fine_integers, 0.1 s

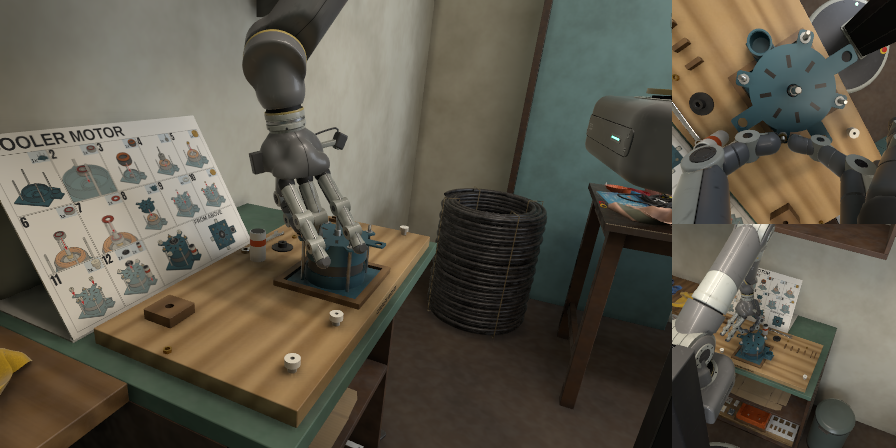R 556 2 116, -15 -12 -98, -75 66 3, 7, tips 0 -16 158, 30 125 157, 0 14 160, -30 124 157. Camera 305 635 379, 28 -90 -34, -95 -32 6
55622,180,11614,12148,-26931,692,742,0,-1625,15752,3034,12461,15672,0,1447,15985,-3034,12437,15735

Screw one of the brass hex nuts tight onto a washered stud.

55670,135,11554,12072,-26968,695,132,0,-1275,15752,3034,12434,15737,0,1047,15985,-3034,12378,15709
